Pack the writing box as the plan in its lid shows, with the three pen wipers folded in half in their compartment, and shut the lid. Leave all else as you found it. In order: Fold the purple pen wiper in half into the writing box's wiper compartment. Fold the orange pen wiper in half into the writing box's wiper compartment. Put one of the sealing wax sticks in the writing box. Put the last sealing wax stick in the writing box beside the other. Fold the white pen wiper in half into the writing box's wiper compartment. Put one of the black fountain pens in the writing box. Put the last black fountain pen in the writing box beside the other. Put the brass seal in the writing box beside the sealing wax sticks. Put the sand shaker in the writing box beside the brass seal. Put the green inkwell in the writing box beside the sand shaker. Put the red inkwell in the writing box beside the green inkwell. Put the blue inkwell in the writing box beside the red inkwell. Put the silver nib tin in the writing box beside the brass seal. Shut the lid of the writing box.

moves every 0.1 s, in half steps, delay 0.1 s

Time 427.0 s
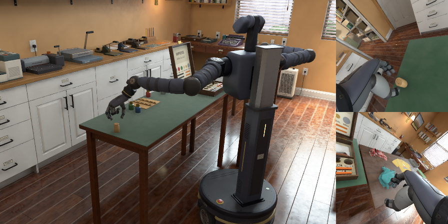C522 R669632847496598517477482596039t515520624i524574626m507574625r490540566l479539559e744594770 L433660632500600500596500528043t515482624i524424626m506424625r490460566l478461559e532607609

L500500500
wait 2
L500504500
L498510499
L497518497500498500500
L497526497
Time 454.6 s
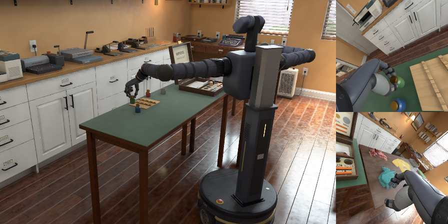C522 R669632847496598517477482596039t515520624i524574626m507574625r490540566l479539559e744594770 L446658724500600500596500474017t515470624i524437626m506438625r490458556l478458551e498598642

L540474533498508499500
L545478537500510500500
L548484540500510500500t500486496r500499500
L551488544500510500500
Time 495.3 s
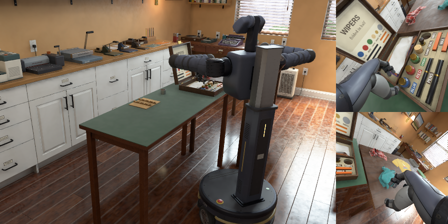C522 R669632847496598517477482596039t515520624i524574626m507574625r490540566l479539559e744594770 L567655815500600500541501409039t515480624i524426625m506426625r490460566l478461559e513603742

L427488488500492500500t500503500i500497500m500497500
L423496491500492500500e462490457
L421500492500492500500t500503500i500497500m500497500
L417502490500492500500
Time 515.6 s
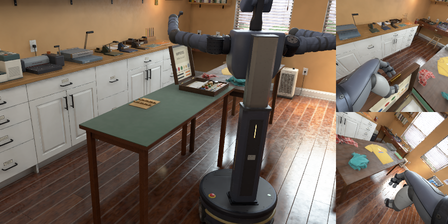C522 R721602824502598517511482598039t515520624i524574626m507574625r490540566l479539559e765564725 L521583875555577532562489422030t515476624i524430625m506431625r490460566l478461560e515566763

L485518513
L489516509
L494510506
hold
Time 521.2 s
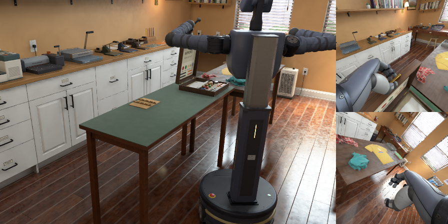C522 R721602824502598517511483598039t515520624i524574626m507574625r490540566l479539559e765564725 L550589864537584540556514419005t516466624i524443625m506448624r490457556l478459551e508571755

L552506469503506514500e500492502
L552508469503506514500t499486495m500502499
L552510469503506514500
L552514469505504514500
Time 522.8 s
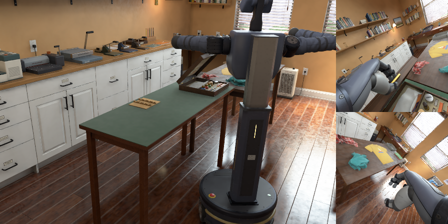C522 R721602824502598517511482598039t515520624i524574626m507574625r490540566l479539559e765564725 L588606841503586552534548419007t516467625i523443625m506447625r490457556l478459551e520577767

L517516489502502508500
L510510493
L506506496498502502500
L502502498498502502500
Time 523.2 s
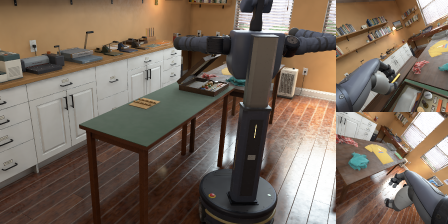C522 R721602824502598517511482598039t515520624i524574626m507574625r490540566l479539559e765564725 L592609839499585553531551420007t516468625i523443625m506447625r490457556l478459551e522578768

hold
L500500500
hold
Lt497484494i499507498m500502499
L502502498
L506506496500502502500
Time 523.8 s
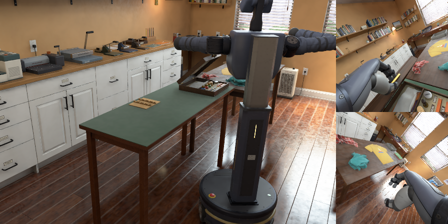C522 R721602824502598517511482598039t515520624i524574626m507574625r490540566l479539559e765564725 L592609838499585553531551420007t516468625i523442626m506447625r490457556l478459551e523579768

L510512493500502506500e510500507
L515516491502502508500e517498511
L519522487501502510500
L523526485503502510500
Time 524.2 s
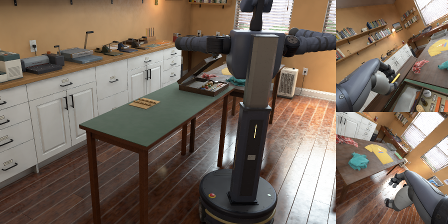C522 R721602824502598517511482598039t515520624i524574626m507574625r490540566l479539559e765564725 L595613837494583555527555421008t516468624i523442626m506447625r490457556l478459551e526579770

L525530485503502512500
L525532483505502512500
L525534483505502512500
L525536483505502514500
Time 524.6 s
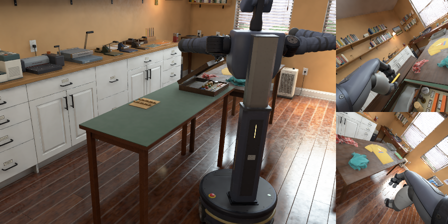C522 R721602824502598517511482598039t515520624i524574626m507574625r490540566l479539559e765564725 L600619834488579560522561424008t516468624i523442626m506447625r490457556l478459551e532584774

L525536485505502514500
L523538485505502512500t496484494e533518512
L523538485503502512500e535516512
L521538487503502514500e535518510
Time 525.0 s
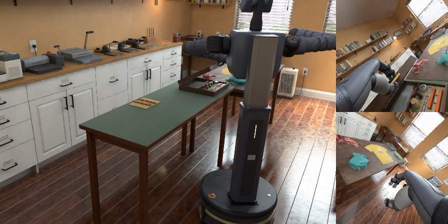C522 R721602824502598517511482598039t515520624i524574626m507574625r490540566l479539559e765564725 L605627831480574564515567427008t516468624i523442626m506447625r490457556l478459551e540588776

L519540487505502514500m500501500e536522508
L519540487505502512500e536524506
L519540489503502512500e534524504
L517540489503502512500e534524502
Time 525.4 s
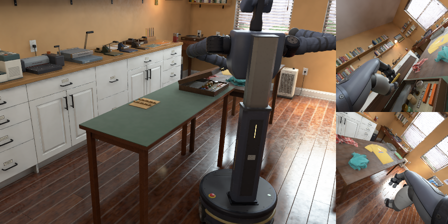C522 R721602824502598517511482598039t515520624i524574626m507574625r490540566l479539559e765564725 L609635828473569568508572431008t516468624i523442626m506447625r490457556l478459551e547594778

L515542489503502514500e532526500
L515542491505502514500e534530498
L513542491505500512500e530536494
L512544493503500512500e523546485
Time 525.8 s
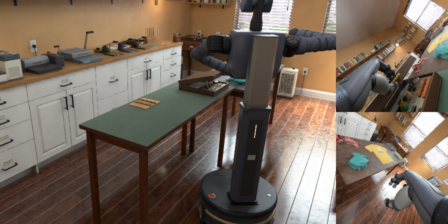C522 R721602824502598517511482598039t515520624i524574626m507574625r490540566l479539559e765564725 L612644826467562571501576435008t516468624i523442626m506447625r490457556l478459551e554600777

L510544493503502512500e519550481
L510544493503502512500e517550479
L508540494503502512500e515548477
L506536496503502512500e513544477
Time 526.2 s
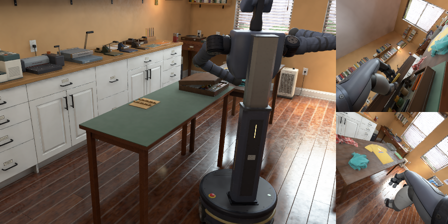C522 R721602824502598517511482598039t515520624i524574626m507574625r490540566l479539559e765564725 L614653825462555574494578438008t516469624i523442626m506447625r490457556l478459551e558611773

L504532496503502510500e511536479
L504528496502500508500e511530483
L502520498500500506500e509522486
L500516498e503518488
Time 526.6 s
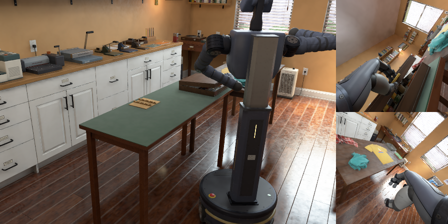C522 R721602824502598517511482598039t515520624i524574626m507574625r490540566l479539559e765564725 L615659825459550576488580441008t516468624i523442626m506447625r490457556l478459551e560618769

L500510500498502502500e501516488
L500506500498500502500e499514490
L498502500498500502500
L498500500t495483495i500506498
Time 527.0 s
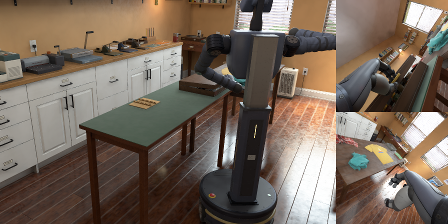C522 R721602824502598517511482598039t515520624i524574626m507574625r490540566l479539559e765564725 L615660824458549577487580442009t517468624i523442626m506447625r490457556l478459551e560621766

hold
hold
L500504500498500502500
L500508500e503512490
L500512500498500504500e503518486
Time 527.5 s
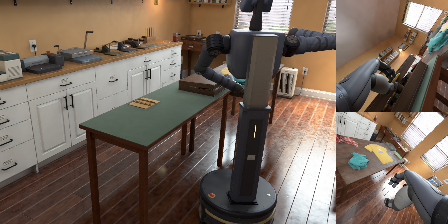C522 R721602824502598517511482598039t515520624i524574626m507574625r490540566l479539559e765564725 L615661824458548577487581442009t516468625i524442626m507447625r490457556l478459551e560622766

L500514500500502504500e503518486
L500514500500502504500e503516488
L500512500500500504500e503516488
L500508500e503514488
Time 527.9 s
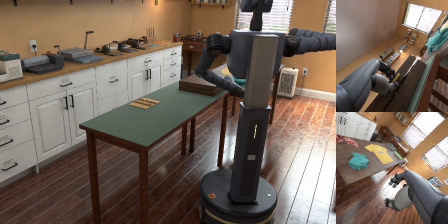C522 R721602824502598517511482598039t515520624i524574626m507574625r490540566l479539559e765564725 L615664824457546578485581443009t517468625i524442626m507447625r490457556l478459551e561625762

L500508500498500502500e501512488
L498506500498502502500e499510490
L498506502e499512490
L498504502498500502500e499512490
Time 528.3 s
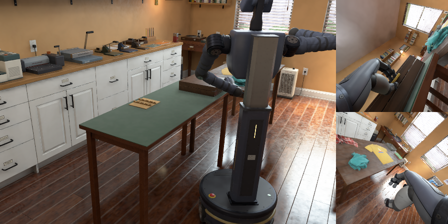C522 R721602824502598517511482598039t515520624i524574626m507574625r490540566l479539559e765564725 L615665824456545578484581444009t517468625i524442626m507447625r490457556l478459551e561628760

Le501510490
hold
L498502502
hold
hold
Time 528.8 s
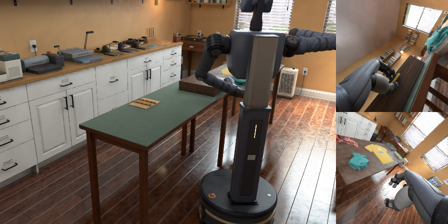C522 R721602823502598518511482598039t515520624i524574626m507574625r490540566l479539559e765564725 L615665824456544578483581444009t516468625i524441626m507447625r490457556l478459551e561629759

L498502502500500502500t497492498i500504499m500501500
Lt500501500i500501500m500501500
Lt500502500i500498500m500498500
L498502502496500500500t500503500i500497500m500496500
Lt499503500i500496500m500495500
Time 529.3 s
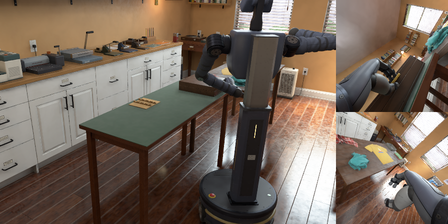C522 R721602823502598518511482598039t515520624i524574626m507574625r490540566l479539559e765564725 L615665824455543578483582445012t517470625i524440626m507447625r490457556l478459551e561629759

Lt499506499i500492499m500488500r500501502l500501502
Lt499503499i499492499m500484501r500504503l501503503
Li500495499m500484501r500501505l501502505
Lt499499500i500499500m499487502r500501503
